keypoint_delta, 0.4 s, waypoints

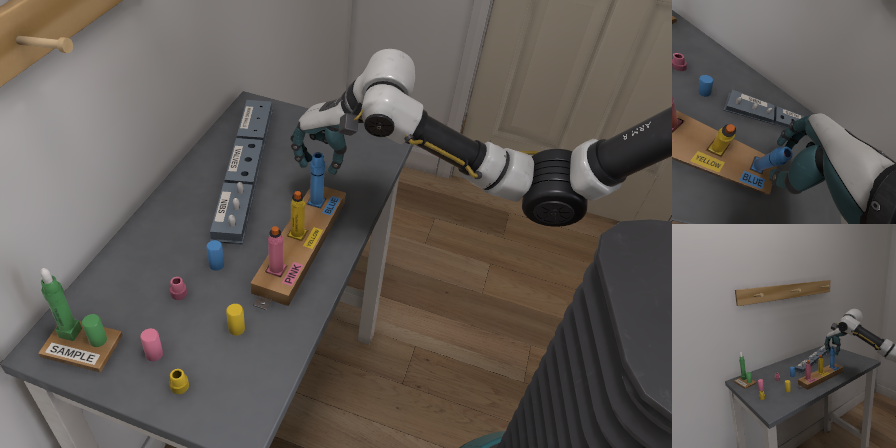R 6 711 859, 0 100 0, -90 0 44, 37, tips 15 21 125, 24 73 126, 6 73 125, -10 40 66, -21 39 60. Base. Camera 833, 4 71 71, 100 -5 0

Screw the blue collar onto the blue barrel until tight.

R498499501497501547504501452t500500500i500500500m500500500r500500499l500500500 B500500500
